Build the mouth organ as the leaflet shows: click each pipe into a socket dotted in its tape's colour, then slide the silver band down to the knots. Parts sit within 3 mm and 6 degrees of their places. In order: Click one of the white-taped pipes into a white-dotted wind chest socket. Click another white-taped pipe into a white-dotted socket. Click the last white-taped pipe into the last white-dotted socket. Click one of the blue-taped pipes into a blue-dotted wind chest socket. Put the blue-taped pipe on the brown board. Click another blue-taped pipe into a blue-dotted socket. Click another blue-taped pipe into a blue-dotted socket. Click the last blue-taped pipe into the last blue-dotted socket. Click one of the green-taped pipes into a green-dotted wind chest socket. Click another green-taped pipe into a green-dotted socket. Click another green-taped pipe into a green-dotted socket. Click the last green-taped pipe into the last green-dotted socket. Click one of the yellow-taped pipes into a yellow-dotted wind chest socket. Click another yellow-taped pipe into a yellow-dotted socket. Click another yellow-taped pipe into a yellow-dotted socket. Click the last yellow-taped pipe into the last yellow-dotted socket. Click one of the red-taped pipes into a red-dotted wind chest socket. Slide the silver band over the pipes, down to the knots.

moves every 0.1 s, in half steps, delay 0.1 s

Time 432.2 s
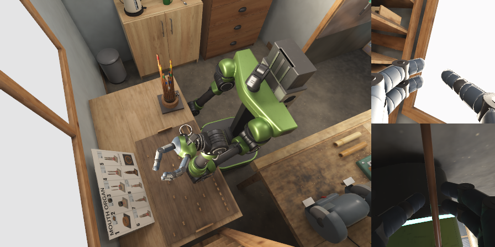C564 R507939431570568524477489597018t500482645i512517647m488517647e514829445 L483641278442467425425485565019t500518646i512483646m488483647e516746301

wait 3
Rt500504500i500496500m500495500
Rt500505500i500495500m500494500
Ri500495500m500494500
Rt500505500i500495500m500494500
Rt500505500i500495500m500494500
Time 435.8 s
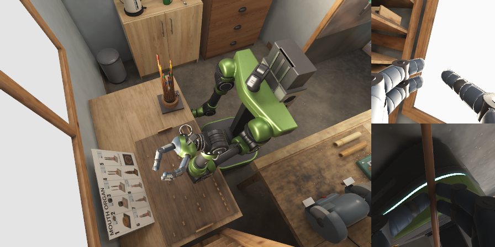C564 R505911435570571504530465589004t500489645i512510646m488509647e558845454 L483641278442467425425485565019t500518646i512483646m488483647e516746301

R581436556503522512500
R576460579501512515500
R563486598500506518500
R535508612503508521500
R507520619508512521500
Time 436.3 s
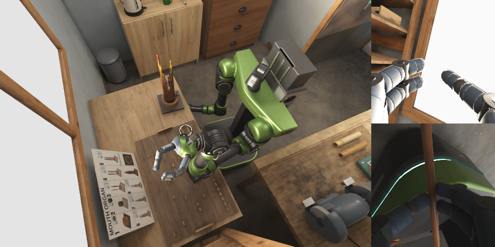C564 R519902449562578496545468583004t500489645i512510646m488509647e578844452 L483641278442467425425485565019t500518646i512483646m488483647e516746301

R484518619513520523500
R472512616517526521500
R468502613519530522500
R469492611521532521500
R471484610522532523500
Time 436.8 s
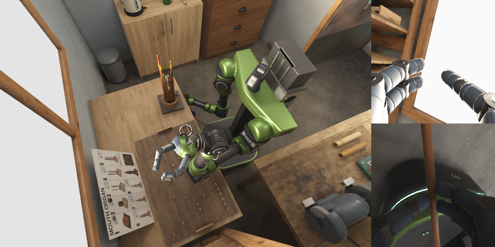C564 R515904472549587494563469571004t500489645i512510646m488509647e576845449 L483641278442467425425485565019t500518646i512483646m488483647e516746301

R476478610523530524500
R482472613524524526500
R489466614525520528500
R495462614527510529500
R499460607527498529500
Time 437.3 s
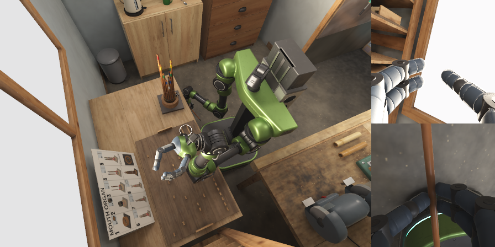C564 R511899494532595500580473553004t500489645i512510646m488509647e573845448 L483641278442467425425485565019t500518646i512483646m488483647e516746301

R503466592527486527500
R503472574526476525500
R502480555522468523500
R500486540520462519500
R498490528517460516500
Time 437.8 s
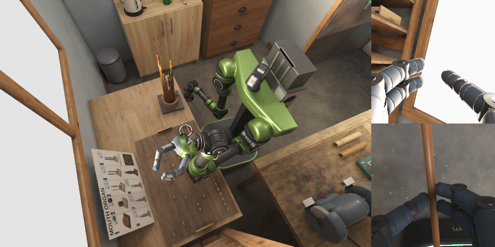C564 R511893511513597519578478558004t500489645i512510646m488509647e574845445 L483641278442467425425485565019t500518646i512483646m488483647e516746301

R494494519516458514500
R492498511513458514500
R488500503511458514500
R488502499510458515500
R487502495509458514500
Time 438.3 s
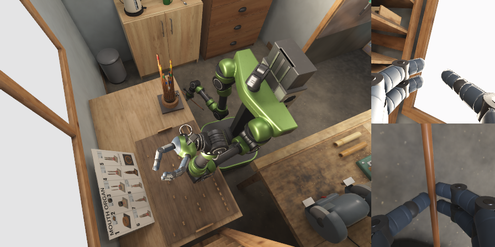C564 R509892514495595530560478577004t500489645i512510646m488509647e575844443 L483641278442467425425485565019t500518646i512483646m488483647e516746301

R485502492508460512500
R487502491507466510500
R490502494504474509500
R493502495503480507500
Rt500512495i500489495
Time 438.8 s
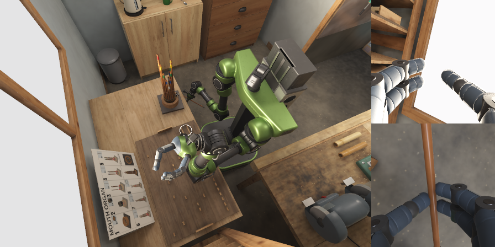C564 R506893513481593532543478588004t500489645i512510646m488509647e575844442 L483641278442467425425485565019t500518646i512483646m488483647e516746301

hold
hold
hold
hold
R500496500 L503496501
R500490500e500490500 L503490501e500492500
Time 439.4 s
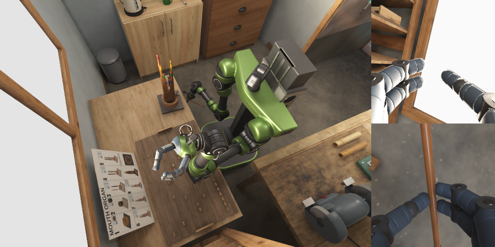C564 R505893512478592532539478590004t500489645i512510646m488509647e576844441 L483641278442467425425485565019t500518646i512483646m488483647e516746301

R500482500e500482500 L503482501e500484500
R500472500e500472500 L503472501e500474500
R501466502e500464500 L503464501e500468500
R501456502e500456500 L503456501e500458500
R503448501e500450500 L503448501e498450501
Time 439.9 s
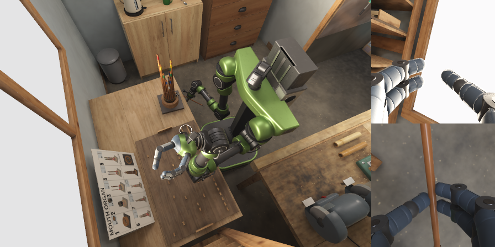C564 R505888512478592532539478590004t500489645i512510646m488509647e576840441 L483636278442467425425485565019t500518646i512483646m488483647e516742301

R502442499e500446500 L503440501e500442500
R502434499e500444500 L503432501e501436502
R500432500e500444500 L503430501e501434502
R500436500e500444500 L503436501e501440502
R500440500e500444500 L503440501e498442501
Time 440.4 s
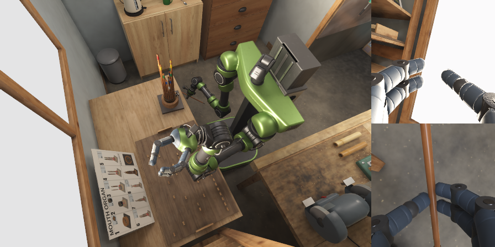C564 R505875512478592532539478590004t500489645i512510646m488509647e576827441 L483622278442467425425485565019t500518646i512483646m488483647e516727301

R500442500e500444500 L503444501e498446501
R501444502e500444500 L503442501e498446501
R501444502e500444500 L503442501e498446501
R501446502e500444500 L503444501e498448501
R500444500e500444500 L503444501e498446501
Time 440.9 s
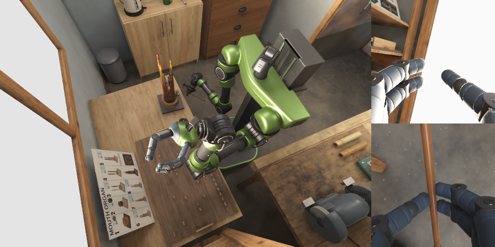C564 R505863512478592532539478590004t500489645i512510646m488509647e575816441 L483611278442467425425485565019t500518646i512483646m488483647e516716301

R500444500e500444500 L503446501e498448501
R500442500e500444500 L503442501e498444501
R503444501e500444500 L503444501e498446501
R503444501e500444500 L503444501e498446501
R503442501e500444500 L503442501e498444501
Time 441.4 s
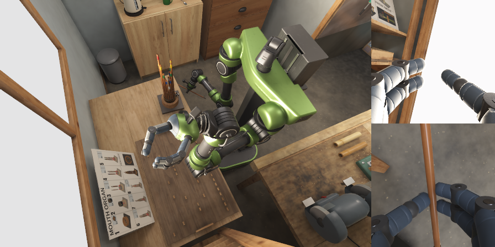C564 R505852512478592532539478590004t500489645i512510646m488509647e575805441 L483600278442467425425485565019t500518646i512483646m488483647e516705301

R500444500e500444500 L503442501e498444501
R500444500e500444500 L503442501e498444501
R500442500e500444500 L504440503e498444501
R501442502e500444500 L504442503e498444501
R501444502e500444500 L503444501e498446501
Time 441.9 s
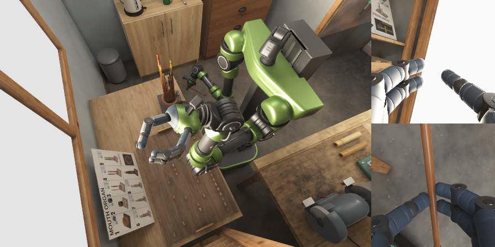C564 R505840512478592532539478590004t500489645i512510646m488509647e575793441 L483588278442467425425485565019t500518646i512483646m488483647e516693301

R501446502e500444500 L503446501e498448501
R502444499e500444500 L503442501e500446500
R502444499e500444500 L503442501e498446501
R502442499e500444500 L503440501e498444501
R500444500e500444500 L503444501e498446501
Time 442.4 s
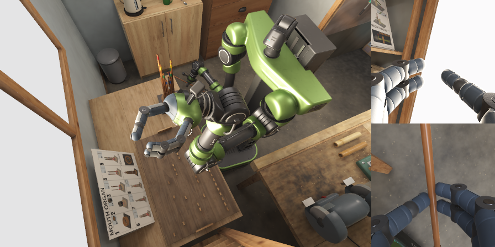C564 R505830512478592532539478590004t500489645i512510646m488509647e575784441 L483578278442467425425485565019t500518646i512483646m488483647e516684301

R501444502e500444500 L503442501e498446501
R501444502e500444500 L504442503e498446501
R501442502e500444500 L504442503e498444501
R502442499e500444500 L504444503e498446501
R502444499e500444500 L503444501e500448500
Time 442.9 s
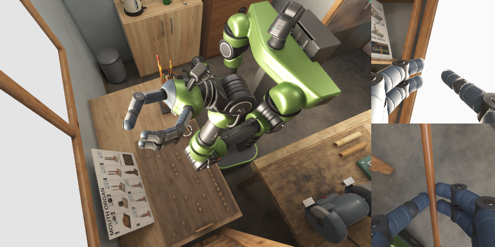C564 R505818512478592532539478590004t500489645i512510646m488509647e575770441 L483565278442467425425485565019t500518646i512483646m488483647e516671301

R502444499e500444500 L503444501e500446500
R501444502e500444500 L503442501e500446500
R501442502e500444500 L503442501e500444500
R501442502e500444500 L503442501e500444500
R501444502e500444500 L503444501e500446500
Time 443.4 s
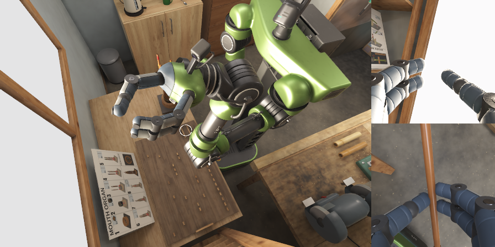C564 R505807512478592532539478590004t500489645i512510646m488509647e575759441 L483554278442467425425485565019t500518646i512483646m488483647e516659301

R502444499e500444500 L504444500e500446500
R502446499e500444500 L504446500e500448500
R502450499e502444499 L505450502e498452501
R501458502e500446500 L504456503e498460501
R501468502e500458500 L504466503e498468501
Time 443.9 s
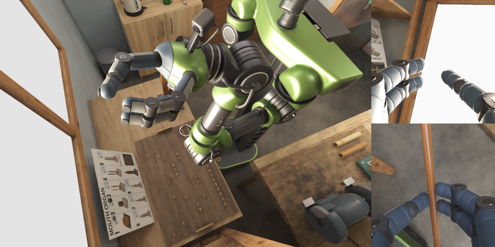C564 R505797512478592532539478590004t500489645i512510646m488509647e576750441 L483545278442467425425485565019t500518646i512483646m488483647e516651301

R501476502e500470500 L501474502
R502484499 L503482501
hold
hold
hold
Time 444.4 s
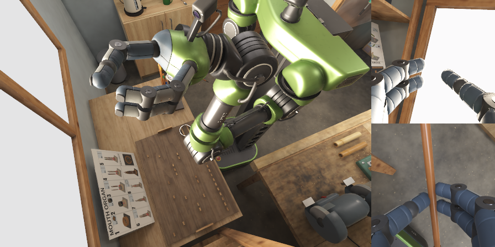C564 R505793512478592532539478590004t500489645i512510646m488509647e576744441 L483541278442467425425485565019t500518646i512483646m488483647e516646301

hold
R492490502500496504500 L501504520497502504500
R479480502498492510500 L499512538495504509500
R463464502497488517500 L491524564493510512500
R453450500495484522500 L486536585492514515500
R445434496496480529500 L482548604492520515500
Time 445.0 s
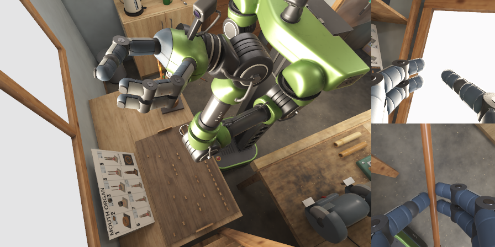C564 R501790512471591530536481591004t500489645i512510646m488509647e574744443 L482543285441463428428484567019t500518646i512483646m488483647e512652306

R442424490495478531500 L480558614491522513500
R444418485495476536500 L478564620492524511500
R450414480495476536500 L479568621493526508500
R456412474496476538500 L480570623492528506500
R461412470496478538500 L482572622494530505500
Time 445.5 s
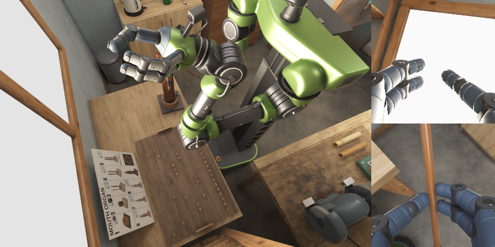C564 R489774509448583521524491597004t500489645i512509646m488509647e572745446 L477555308434454440441482579019t500518646i512483646m488483647e507670324

R467410465496478538500 L483572621495530503500
R472408460496478538500 L485572621494530501500
R476408456496478538500 L487572620495530498500
R477408453496480538500 L492572620494530496500
R478410451497480539500 L494572621494530496500
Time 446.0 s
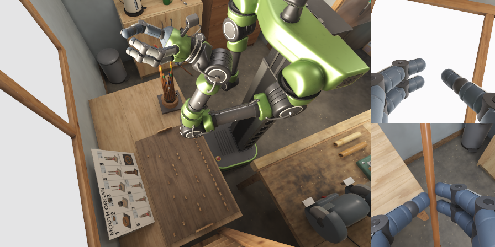C564 R483758503428569511512497599004t500489645i512509646m488509647e571745446 L473569331425451455457485589019t500518646i512483646m488483647e509683338

R480410450497480539500 L497572622494530496500
R479410448497478539500 L500572623493532495500
R479410448496478538500 L503570621493532495500
R479408448496478538500 L506570622492532493500
R480410450496478538500 L508570621494532492500
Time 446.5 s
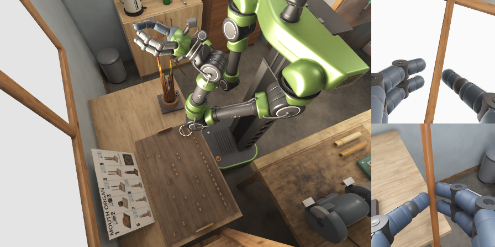C564 R477737491411545497497500600004t500489645i512509646m488509647e572745446 L472585359415452477479491597019t500518646i512483646m488483647e516700356

R479410448497478539500 L510570622494532492500
R479412448497478539500 L512568621494532492500
R477412449499478538500 L514570620493532490500
R478412451498476537500 L516570619491532491500
R478412451498476537500 L516570619491532491500
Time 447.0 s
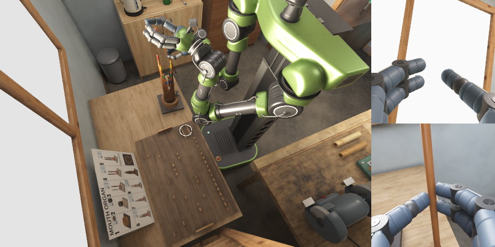C564 R472721482404523484483500599004t500489645i512509646m488509647e571745448 L473598382410456496498495600019t500518646i512483646m488483647e524709366

R481414451495476536500 L517570618492532488500
R483420455496478533500 L517572618492532488500
R487432460496480529500 L519572617492532488500
R489446468498484523500 L519574617492532488500
R493460477497488517500 L519574617491530486500
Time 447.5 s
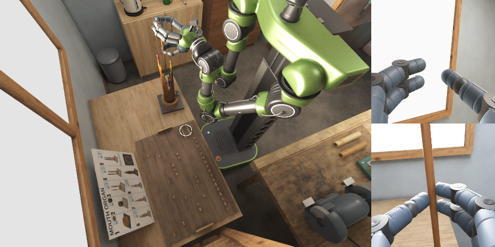C564 R467703472405499467467496594004t500489645i512509646m488509647e567745454 L477615409409465521522501598019t500518646i512483646m488483647e538720375

R497474484499492512500 L518576616491530486500
L518576616492528484500
L518578614492528484500
L515580613492526484500
L514582611490526485500
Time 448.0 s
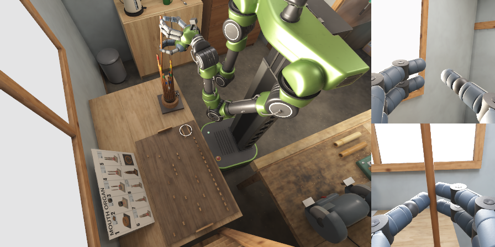C564 R466698469407492463464494593004t500489645i512509646m488509647e566745455 L480631434412476540541503591019t500518646i512483646m488483647e547725380

L512584607490524485500
L510578598492520484500
L507570583493516486500
L507556565495512489500
L506542548496510491500
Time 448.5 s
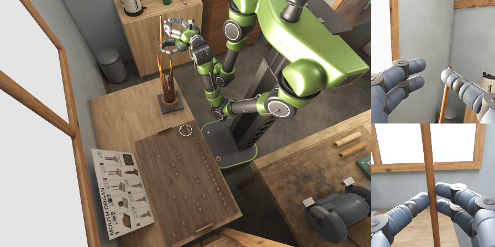C564 R466698469407492463464494593004t500489645i512509646m488509647e566745455 L481647454416488553554503584019t500518646i512483646m488483647e554728383

L504524527
hold
L504502503
hold
hold
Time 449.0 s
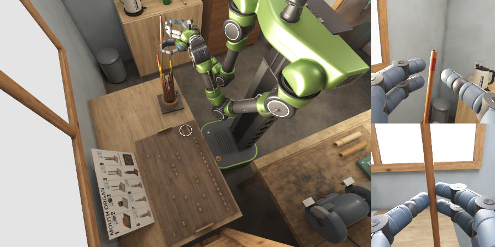C564 R466698469407492463464494593004t500489645i512509646m488509647e566745455 L482651459418491556557502582019t500518646i512483646m488483647e554728383

hold
hold
R504498498 L503498496
L504498494
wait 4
L494500505498500501500
L482500513499500503500
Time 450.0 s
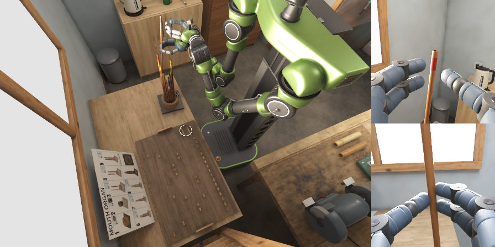C564 R466698469407492463464494593004t500489645i512509646m488509647e566745455 L482651459418491556557502582019t500518646i512483646m488483647e554728383

L472500520497500504500
L469500524
L473500522
L479500517
L488500508
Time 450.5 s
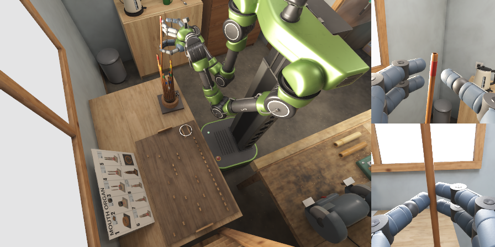C564 R466698469407492463464494593004t500489645i512509646m488509647e566745455 L476652463418491557556504582019t500518646i512483646m488483647e551725385

hold
hold
L502498499
hold
hold
L497498504
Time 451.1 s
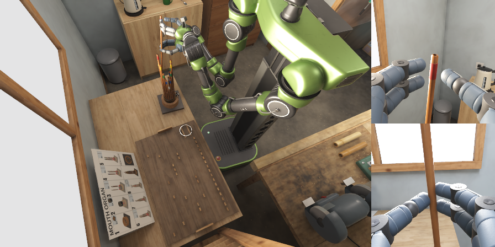C564 R466698469407492463464494593004t500489645i512509646m488509647e566745455 L475652464418491557556504582019t500518646i512483646m488483647e551725385

L491496509
L484496512
L484496512
L486496509
L492496506
